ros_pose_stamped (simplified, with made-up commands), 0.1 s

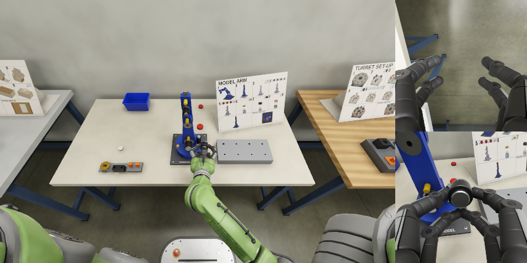R 491 -31 170, 92 -9 -38, -10 -99 -1, 25, tips 19 -21 145, 18 20 146, -18 3 145, -18 -5 145. L 185 603 202, 0 -1 -100, -100 0 0, 58, tips 18 37 146, 18 -37 147, -18 -37 147, -18 37 147. Base. Head 0 52. Camera 106 1 796, 61 0 -79, -1 -100 0
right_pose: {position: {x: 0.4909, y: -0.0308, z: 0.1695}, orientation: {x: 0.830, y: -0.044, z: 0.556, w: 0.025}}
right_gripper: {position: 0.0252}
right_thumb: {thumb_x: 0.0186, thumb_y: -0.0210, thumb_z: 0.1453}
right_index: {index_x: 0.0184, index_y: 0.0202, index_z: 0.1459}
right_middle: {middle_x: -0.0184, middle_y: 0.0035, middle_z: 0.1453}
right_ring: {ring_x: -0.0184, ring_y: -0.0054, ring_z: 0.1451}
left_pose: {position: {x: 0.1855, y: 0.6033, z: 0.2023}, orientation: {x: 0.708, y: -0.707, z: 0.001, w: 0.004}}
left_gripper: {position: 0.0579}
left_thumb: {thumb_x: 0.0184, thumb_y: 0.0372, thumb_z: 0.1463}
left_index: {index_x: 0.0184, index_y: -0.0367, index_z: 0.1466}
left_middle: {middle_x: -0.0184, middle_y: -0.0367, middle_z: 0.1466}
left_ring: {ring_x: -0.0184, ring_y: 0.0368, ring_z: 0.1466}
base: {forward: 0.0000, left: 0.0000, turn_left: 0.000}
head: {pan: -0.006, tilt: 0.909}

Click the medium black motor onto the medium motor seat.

right_pose: {position: {x: 0.4967, y: 0.0078, z: 0.1939}, orientation: {x: 0.760, y: -0.013, z: 0.650, w: 0.011}}
right_gripper: {position: 0.0107}
right_thumb: {thumb_x: 0.0186, thumb_y: 0.0116, thumb_z: 0.1278}
right_index: {index_x: 0.0184, index_y: -0.0257, index_z: 0.1162}
right_middle: {middle_x: -0.0184, middle_y: -0.0386, middle_z: 0.1092}
right_ring: {ring_x: -0.0184, ring_y: 0.0356, ring_z: 0.1111}
left_pose: {position: {x: 0.1855, y: 0.6037, z: 0.2021}, orientation: {x: 0.708, y: -0.707, z: 0.001, w: 0.003}}
left_gripper: {position: 0.0583}
left_thumb: {thumb_x: 0.0184, thumb_y: 0.0373, thumb_z: 0.1464}
left_index: {index_x: 0.0184, index_y: -0.0369, index_z: 0.1467}
left_middle: {middle_x: -0.0184, middle_y: -0.0369, middle_z: 0.1467}
left_ring: {ring_x: -0.0184, ring_y: 0.0371, ring_z: 0.1467}
base: {forward: 0.0002, left: 0.0001, turn_left: 0.000}
